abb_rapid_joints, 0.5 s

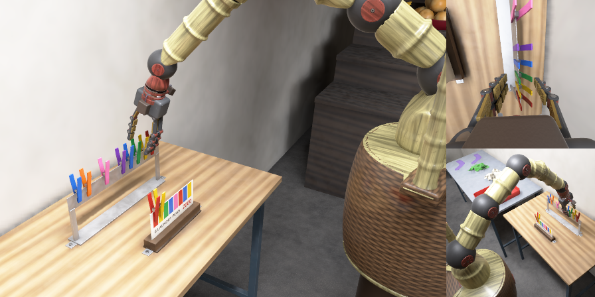R joints -24 55 4 79 -9 23 -71, 776 310 199, 33 8 -94, 92 21 34, 64. Torso joints 396. Camera -226 1058 819, 59 -66 -46, -74 -67 3
MoveAbsJ [-23.8,54.7,3.6,78.8,-9.2,23.2,-71.2], vmax, fine, tool0;
g_MoveTo 64.5;
Set_torso [396.4];

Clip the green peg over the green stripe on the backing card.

MoveAbsJ [-23.9,54.7,3.6,78.8,-9.6,23.1,-70.8], vmax, fine, tool0;
g_MoveTo 22.4;
